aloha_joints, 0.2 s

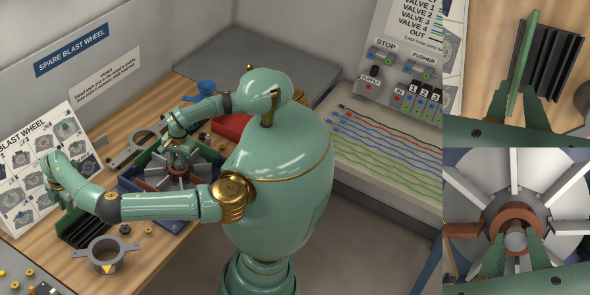R joints 68 16 -69 110 123 -143 -135, 393 -34 83, 0 -1 -100, 100 8 0, 28. L joints 96 39 -99 60 124 -98 -45, 599 335 84, -1 -1 -100, -99 12 1, 22. Torso joints 335. Base. Camera -313 1114 1438, 31 -66 -69, -88 -47 5
[1.671, 0.674, -1.726, 1.055, 2.170, -1.705, -0.793, 0.20, 1.187, 0.285, -1.197, 1.914, 2.142, -2.493, -2.349, 0.26, 0.335, 0.000, 0.000, 0.000]

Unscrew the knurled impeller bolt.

[1.670, 0.673, -1.726, 1.051, 2.171, -1.705, -0.795, 0.20, 1.187, 0.283, -1.194, 1.906, 2.147, -2.492, -2.357, 0.17, 0.336, 0.000, 0.000, 0.000]
